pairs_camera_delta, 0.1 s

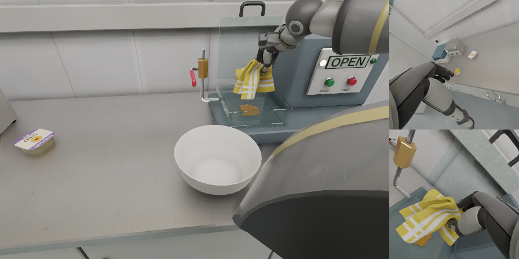R 199 -167 621, -2 73 68, -12 -68 73, 10, tips 15 39 101, 18 69 108, 2 55 108, -11 60 102, -23 62 92. L -145 -64 65, 0 79 61, 81 36 -47, 81, tips 13 10 103, 18 -89 104, 3 -90 105, -11 -90 102, -24 -88 86. Camera 440, 0 -79 -61

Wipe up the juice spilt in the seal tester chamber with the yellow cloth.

R: position x=+4 y=+30 z=+30 rotation rx=-3.5 ry=+0.3 rz=-0.4 grip=-10 thumb thumb_x=+1 thumb_y=+19 thumb_z=-12 index index_x=+0 index_y=-4 index_z=+0 middle middle_x=+3 middle_y=-18 middle_z=-7 ring ring_x=+0 ring_y=+0 ring_z=+0 little little_x=+0 little_y=+0 little_z=+0 | L: position x=+0 y=+0 z=+0
